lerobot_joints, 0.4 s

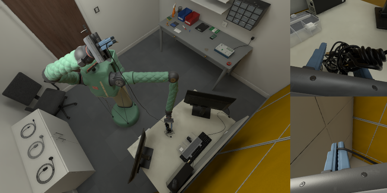R joints 148 -12 -77 50 8 -3 16, 460 503 1463, 15 84 53, 49 40 -78, 2. L joints 17 98 -85 104 101 46 -24, 442 785 119, 91 5 -40, -5 -97 -22, 50. Torso joints 827. Camera 868 700 1815, -45 -13 -89, -8 99 -10
{"right_j1.pos": 147.9, "right_j2.pos": -11.7, "right_j3.pos": -77.0, "right_j4.pos": 49.7, "right_j5.pos": 8.0, "right_j6.pos": -3.2, "right_j7.pos": 16.2, "right_grip.pos": 2, "left_j1.pos": 16.6, "left_j2.pos": 98.0, "left_j3.pos": -84.7, "left_j4.pos": 103.9, "left_j5.pos": 100.7, "left_j6.pos": 45.5, "left_j7.pos": -24.5, "left_grip.pos": 46, "t1.pos": 827.3}

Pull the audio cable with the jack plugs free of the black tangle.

{"right_j1.pos": 147.9, "right_j2.pos": -11.6, "right_j3.pos": -77.0, "right_j4.pos": 49.7, "right_j5.pos": 8.0, "right_j6.pos": -3.2, "right_j7.pos": 16.2, "right_grip.pos": 0, "left_j1.pos": 16.2, "left_j2.pos": 98.3, "left_j3.pos": -86.1, "left_j4.pos": 104.1, "left_j5.pos": 95.0, "left_j6.pos": 57.3, "left_j7.pos": -20.6, "left_grip.pos": 45, "t1.pos": 827.3}
